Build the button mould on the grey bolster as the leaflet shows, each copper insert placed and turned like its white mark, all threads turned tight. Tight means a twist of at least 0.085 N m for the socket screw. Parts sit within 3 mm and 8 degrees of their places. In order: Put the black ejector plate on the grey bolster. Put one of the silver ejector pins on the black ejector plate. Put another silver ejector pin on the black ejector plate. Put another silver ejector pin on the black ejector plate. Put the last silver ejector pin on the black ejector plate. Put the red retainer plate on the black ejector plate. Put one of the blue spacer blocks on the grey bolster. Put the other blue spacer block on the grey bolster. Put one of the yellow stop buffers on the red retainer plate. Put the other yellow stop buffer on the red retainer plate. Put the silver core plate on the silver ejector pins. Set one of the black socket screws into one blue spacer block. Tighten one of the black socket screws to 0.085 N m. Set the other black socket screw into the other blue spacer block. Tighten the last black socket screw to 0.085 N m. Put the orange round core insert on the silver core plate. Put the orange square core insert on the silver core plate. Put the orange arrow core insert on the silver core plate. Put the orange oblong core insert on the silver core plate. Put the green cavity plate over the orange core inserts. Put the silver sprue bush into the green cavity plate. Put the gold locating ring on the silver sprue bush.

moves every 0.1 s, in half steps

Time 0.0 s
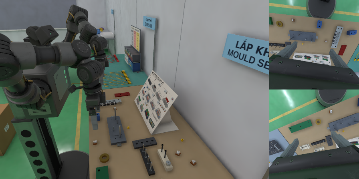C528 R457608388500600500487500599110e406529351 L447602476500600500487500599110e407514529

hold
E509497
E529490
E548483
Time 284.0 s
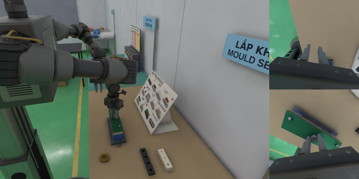C528 R465655453500600500587500450023e487560403 L428648523500600500600500492026e398543564

R501508498
hold
hold
R500500500
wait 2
R500500500500500500511
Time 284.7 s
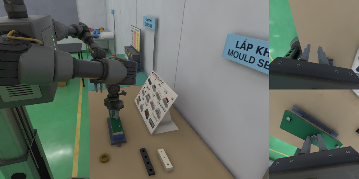C528 R466656453500600500587500450023e487560403 L428648523500600500600500492026e398543564

hold
hold
R498500499
R498494499
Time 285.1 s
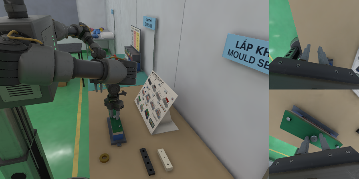C528 R466656453500600500587500450034e487560403 L428648523500600500600500492026e398543564

R500480500
R499472489
R496476470
R490486441500500500534
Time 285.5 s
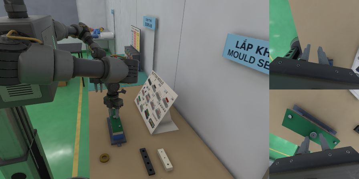C528 R465652451500600500587500450034e489558401 L428648523500600500600500492026e398543564

R486494411e537496444
R482498389e543482438
R481500380e540484435
R480500375498500501500
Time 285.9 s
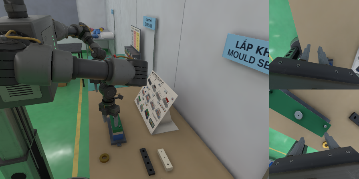C528 R462651430501600501587500450068e498555388 L428648523500600500600500492026e398543564

R481500374
R482504384
R482512397
R486530419
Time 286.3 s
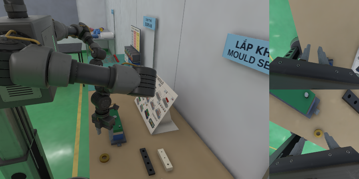C528 R458652406500600500587500450068e503558373 L428648523500600500600500492026e398543564

R489552445
R495568467e485564452
R498574487
R499564496
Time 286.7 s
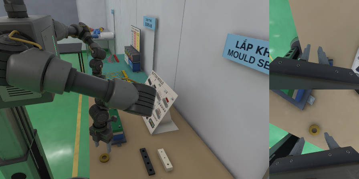C528 R457664398500600500587500450068e501570363 L428648523500600500600500492026e398543564

R500546500
R500524500
hold
hold
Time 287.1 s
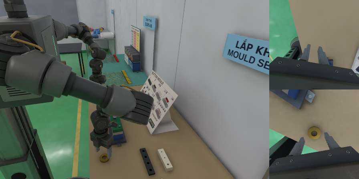C528 R457671397500600499587500450068e499574361 L428648523500600500600500492026e398543564

hold
hold
R502510501
R502520501
R500532500
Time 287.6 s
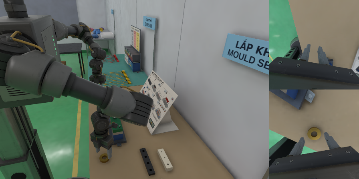C528 R457673397500600500587500450068e498576360 L428648523500600500600500492026e398543564

R502538501
R500534500
R500522500
hold
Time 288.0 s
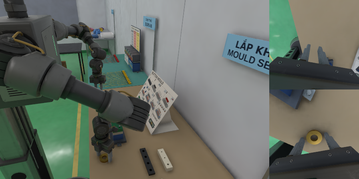C528 R457679398500600500587500450068e496580359 L428648523500600500600500492026e398543564

R500502500
hold
R500500500500500500471
hold
hold
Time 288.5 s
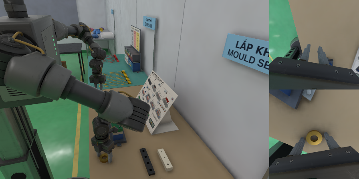C528 R457680398500600500587500450062e496580359 L428648523500600500600500492026e398543564

hold
hold
hold
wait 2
R501482498
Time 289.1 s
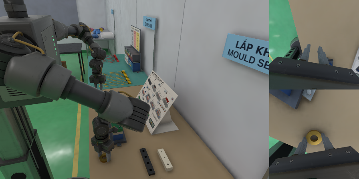C528 R457680398500600500587500450048e496580359 L428648523500600500600500492026e398543564

R500460500
R501426502
R500398506500500500500e531432528
R504390522e530420546
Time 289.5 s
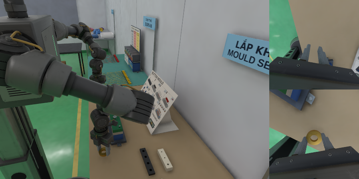C528 R457666398500600500587500450048e500571362 L428648523500600500600500492026e398543564

R507404542e520424560
R512428572e508424581
R517452601e495428594
R519476620e480452596
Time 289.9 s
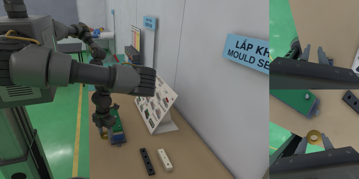C528 R459650412500600500587500450048e502556378 L428648523500600500600500492026e398543564

R520488631
R519494635
R521494629
R518498611
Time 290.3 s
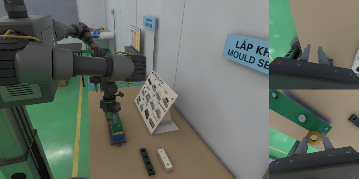C528 R463649439499600499587500450048e494552396 L428648523500600500600500492026e398543564

R515502592
R510510559e472514533
R506514529
R502512507
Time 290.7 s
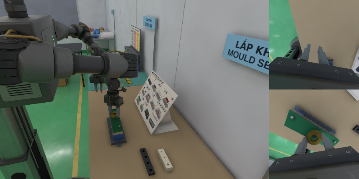C528 R465650453500600499587500450048e488554404 L428648523500600500600500492026e398543564

hold
hold
hold
R500500500
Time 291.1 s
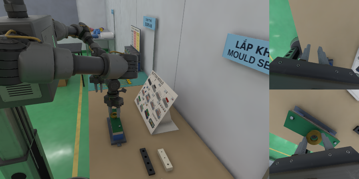C528 R465651453500600500587500450048e488554404 L428648523500600500600500492026e398543564

R500502500
R501506498
R501508498
R501510498
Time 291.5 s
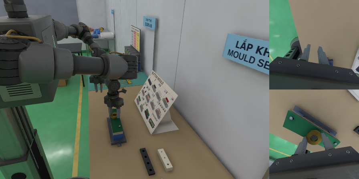C528 R466652453500600500587500450048e487555404 L428648523500600500600500492026e398543564

R500508500
R500508500
R500508500
R500508500
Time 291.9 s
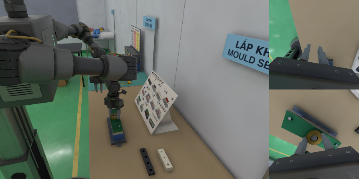C528 R466654453500600500587500450048e487557404 L428648523500600500600500492026e398543564

R500508500
R501508498
R501506498
hold
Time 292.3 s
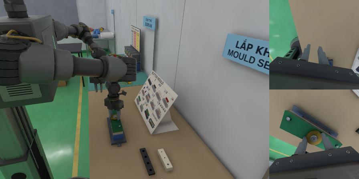C528 R466656453500600500587500450048e487558404 L428648523500600500600500492026e398543564

hold
R500502500500500500514
hold
hold
